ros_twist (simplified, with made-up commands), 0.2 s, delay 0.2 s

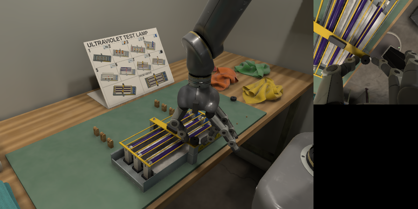R 402 -13 113, -3 -1 -100, -87 -49 3, 33, tips 0 -29 176, 30 112 167, 0 27 178, -30 115 165. Base. Camera 82 494 565, 60 -63 -50, -72 -69 1

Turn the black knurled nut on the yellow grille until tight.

twist: {linear: {x: -0.001, y: -0.004, z: 0.000}, angular: {x: 0.00, y: 0.00, z: 1.92}}
gripper: {position: 0.034}
thumb: {thumb_x: 0.000, thumb_y: 0.000, thumb_z: 0.000}
index: {index_x: 0.000, index_y: 0.007, index_z: -0.001}
middle: {middle_x: 0.000, middle_y: 0.000, middle_z: 0.000}
ring: {ring_x: 0.000, ring_y: 0.000, ring_z: 0.000}
cmd_vel: {linear: {x: 0.000, y: 0.000}, angular: {z: 0.00}}
